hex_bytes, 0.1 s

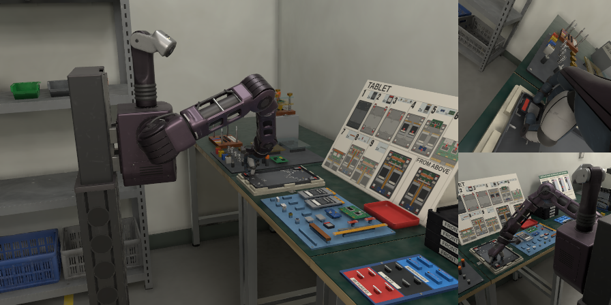R 57 547 1561, -12 99 5, -28 -8 96, 9, tips 14 23 91, 15 54 92, 6 37 54, -9 35 48, -18 35 44. Base. Camera 565, -1 28 96, 100 2 0

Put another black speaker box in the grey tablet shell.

7FE7FF80C800800800FFF800800800800800800800800800800800800800800800800800800
